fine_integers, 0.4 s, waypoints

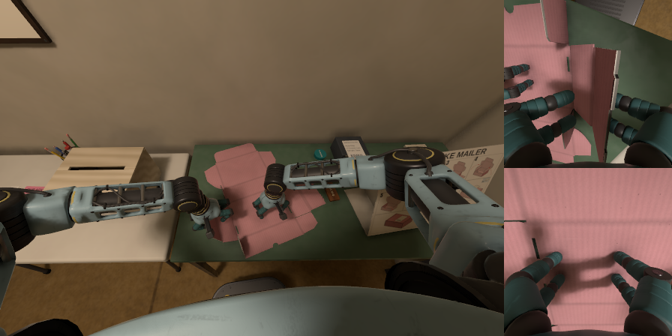R 399 -119 15, 0 0 -100, -23 97 0, 69, tips 19 -43 129, 19 43 129, -19 43 129, -19 -43 129. L 363 80 73, 5 -19 -98, -23 95 -19, 30, tips 19 23 109, 19 -23 109, -19 -23 109, -19 23 109. Base. Head -8 55. Camera 121 -9 703, 57 -8 -82, -14 -99 0
39858,-11859,1520,-3698,31189,36,6949,1902,-4279,12907,1857,4290,12946,-1857,4318,12941,-1857,-4342,12929,36290,8012,7287,-3597,30801,-3010,3038,1862,2329,10910,1857,-2329,10917,-1857,-2293,10899,-1857,2341,10918,0,0,0,-1370,9604

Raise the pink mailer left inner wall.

39774,-11974,452,-3716,31149,61,7149,1835,-4249,12964,1857,4517,13018,-1857,4570,13026,-1857,-4287,12962,38424,-928,10176,-3588,30534,-4581,2981,1862,2290,10888,1857,-2250,10913,-1857,-2254,10907,-1857,2258,10896,6,40,0,-1359,9604
